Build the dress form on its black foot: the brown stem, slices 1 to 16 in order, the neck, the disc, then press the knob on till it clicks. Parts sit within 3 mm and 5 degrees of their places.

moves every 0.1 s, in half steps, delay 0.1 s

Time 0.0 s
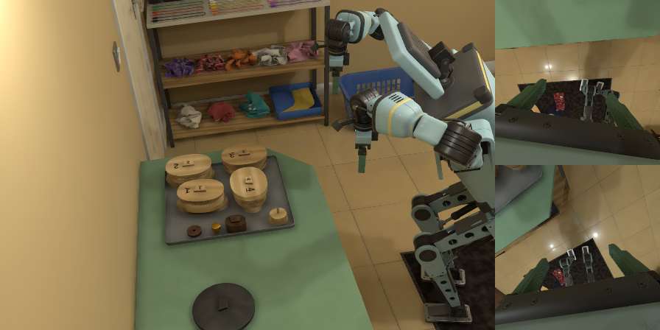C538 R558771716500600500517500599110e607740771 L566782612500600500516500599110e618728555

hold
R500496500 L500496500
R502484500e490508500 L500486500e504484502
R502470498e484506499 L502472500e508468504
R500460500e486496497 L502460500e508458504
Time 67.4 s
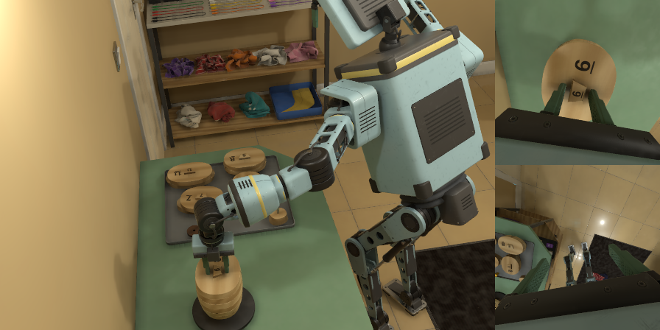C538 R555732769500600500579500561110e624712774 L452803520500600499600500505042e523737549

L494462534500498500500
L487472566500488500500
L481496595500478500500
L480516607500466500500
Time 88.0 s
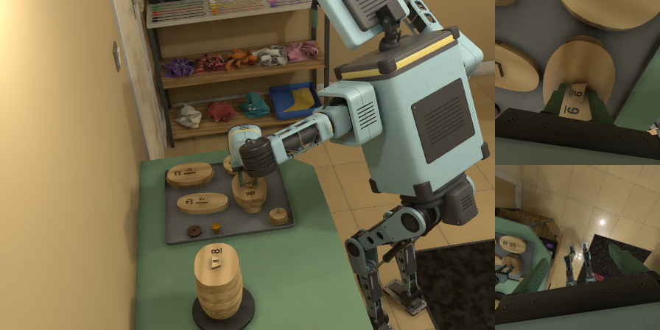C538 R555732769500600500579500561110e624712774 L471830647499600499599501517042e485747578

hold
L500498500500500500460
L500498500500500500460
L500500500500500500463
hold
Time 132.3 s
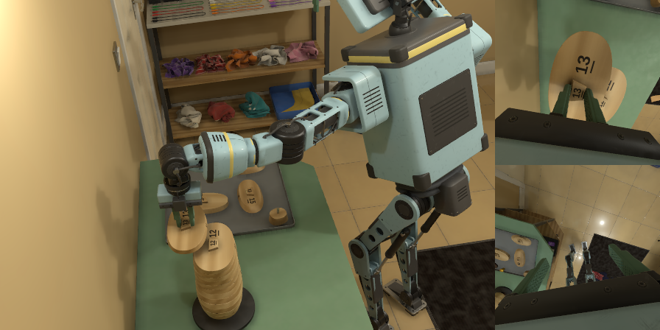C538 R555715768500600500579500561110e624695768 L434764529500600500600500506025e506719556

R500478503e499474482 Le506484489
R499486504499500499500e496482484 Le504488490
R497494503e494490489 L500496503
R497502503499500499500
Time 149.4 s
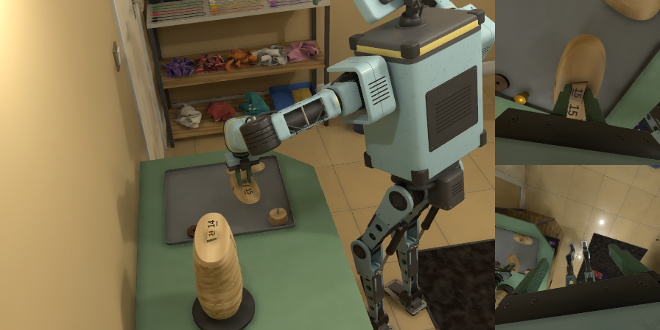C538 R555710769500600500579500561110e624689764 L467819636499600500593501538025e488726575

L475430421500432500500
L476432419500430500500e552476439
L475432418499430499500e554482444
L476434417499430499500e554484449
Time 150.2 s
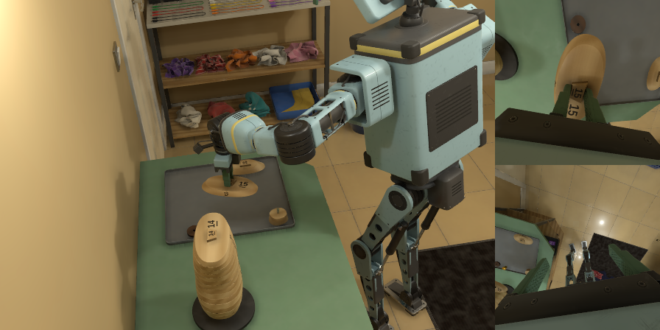C538 R555709769500600500579500561110e624688764 L458789601500600500514500599025e511715550

L485434417500430500500
L486434415499430501500e541492479
L486434415499430501500e534494483
L486434415500430500500e530490487
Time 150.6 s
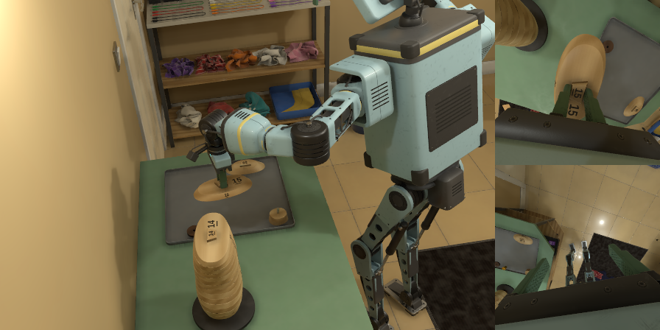C538 R555710769500600499579500561110e624689764 L455775583499600499462501592025e520712545

L486434412500430500500e525486489
L490442411499432499500e520486492
L490444405499430501500e518484493
L493454402499430501500e516486496
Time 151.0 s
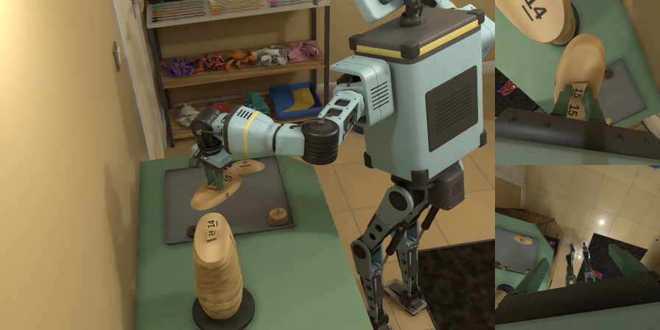C538 R555709769500600500579500561110e624689764 L453761564500600499421500561025e526710542

L493460400500430500500
L495470395500434500500
L496482394497442500500
L499496394497454500500
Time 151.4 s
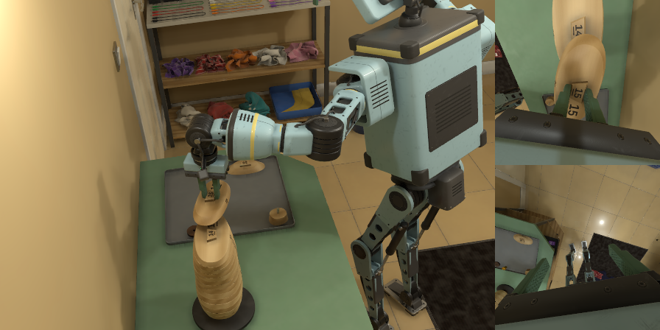C538 R555710769500600500579500561110e624689764 L452753541500600499401500514025e528707542

L500508398499468501500
L502522417499484501500
L502530442
L500522472
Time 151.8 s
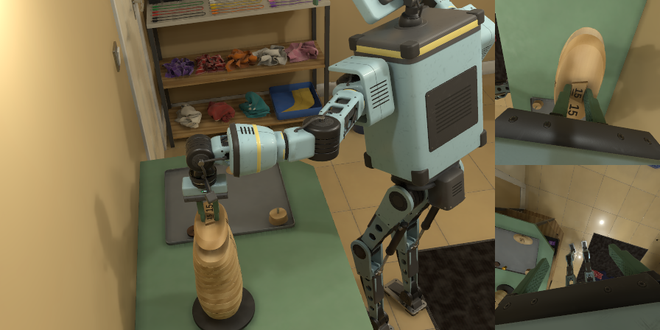C538 R555710769500600500579500561110e624689764 L452756522500600499400500493025e527707542

hold
L500500500500500500500
L500498500
hold
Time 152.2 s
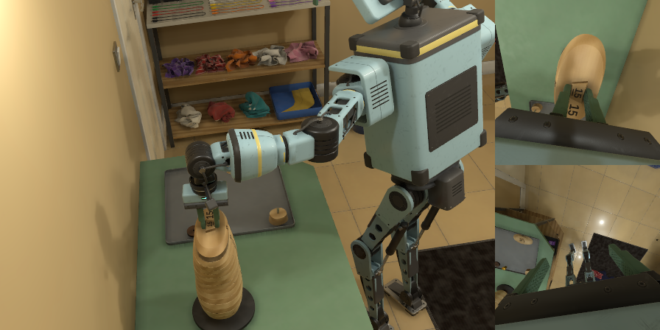C538 R555710769500600500579500561110e624689764 L453758519500600499400500494025e526708542

L499500501
L499506501500502500500
L499510501
L499512501500502500500
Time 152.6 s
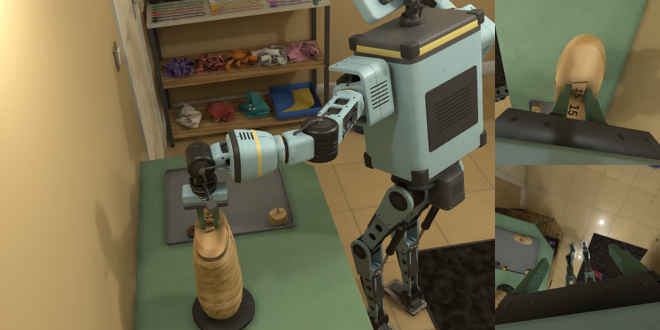C538 R555710769500600500579500561110e624689764 L452758520500600499400500494025e526709543

L499514501
L500516500
L500514500
L500508500
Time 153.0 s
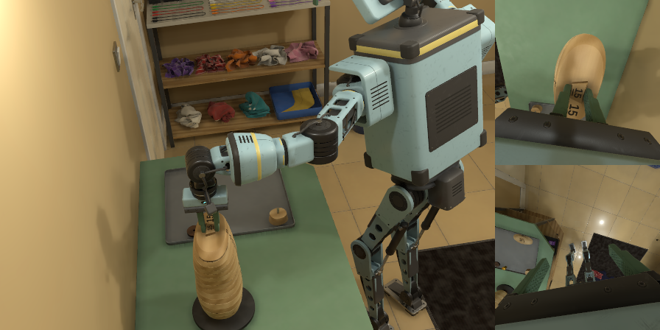C538 R555710769500600500579500561110e624689764 L452762520500600499400500495025e526710542

hold
hold
L499502499500500500517
hold
L500502500
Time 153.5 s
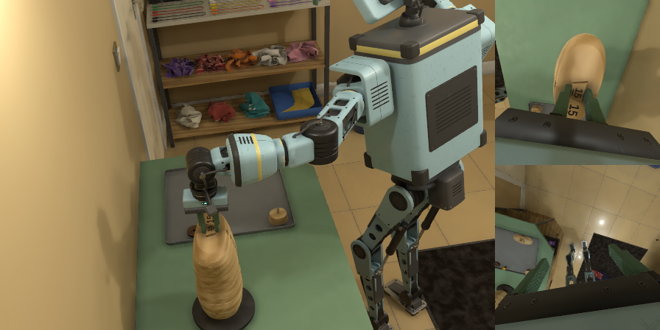C538 R555710769500600500579500561110e624689764 L452762520500600499400500495026e526710542

hold
L501486504
L500460514
L504448541500502500500
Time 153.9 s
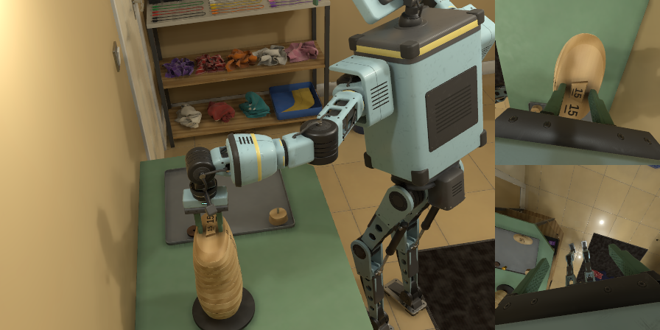C538 R555710769500600500579500561110e624689764 L452761520500600499400500495042e526710542

L508458576500506500500
L510474600500512500500
L511490608500518500500
L510504609501522499500
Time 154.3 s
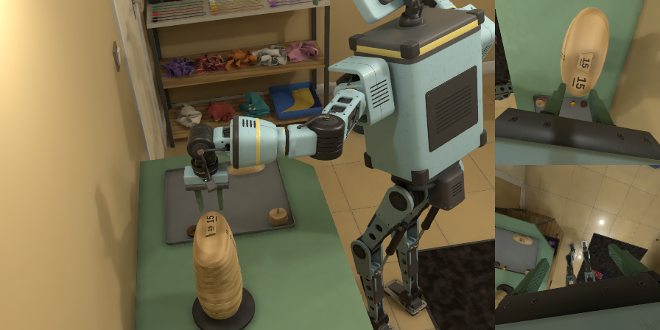C538 R555710769500600500579500561110e624689764 L453752534500600499400500500042e530706541

L510516609501526499500
L510526609501528499500e492514500
L511532608501530499500e486518503
L510538603503530500500
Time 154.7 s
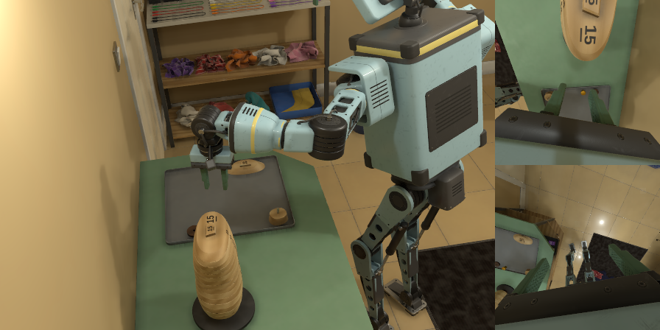C538 R555710769500600500579500561110e624689764 L455755558500600498402500518042e530707541

L510544600500530500500
L508546599500528500500
L510550598501528499500
L510554598503530500500
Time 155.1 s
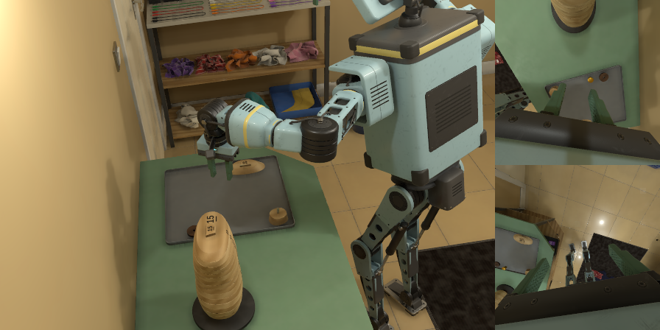C538 R555710769500600500579500561110e624689764 L457764579500600498408500539042e524709543

L510554595501528501500
L508552596500528500500e448518530
L510554598500530500500e442522535
L510554595500530500500e442520541
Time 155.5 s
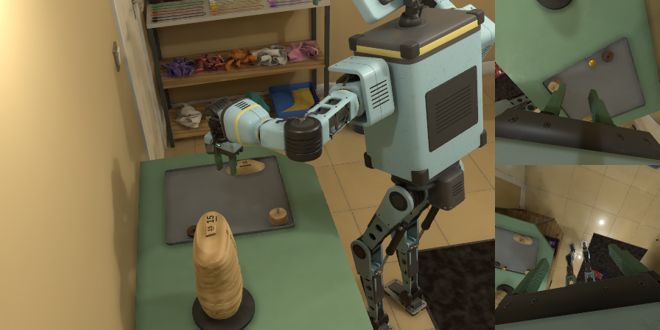C538 R555710769500600500579500561110e624689764 L458776600500600499419500558042e514712548

L508554593501528499500e442520544
L510558595501528499500
L508554593501528501500
L511558591500530500500
